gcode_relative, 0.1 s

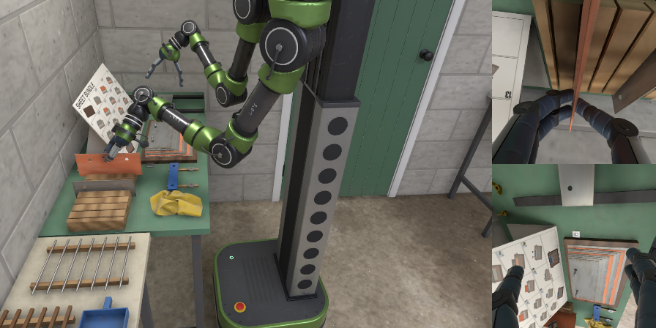R 411 -543 990, 25 22 -94, -97 2 -25, 126, tips 0 -75 146, 12 74 147, -12 73 147. L 598 -53 905, 61 -4 -79, 6 100 -1, 0, tips 0 6 144, 12 -7 146, -12 -7 146. Base. Camera 336 1022 1583, -16 -81 -56, -99 16 5

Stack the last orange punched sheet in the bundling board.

T2 G91 G1 X-10.9 Y1.9 Z13.8 A0.0 B0.0 C-2.0 S0.0
T2 M100 (thumb) 0.0 0.7 1.6
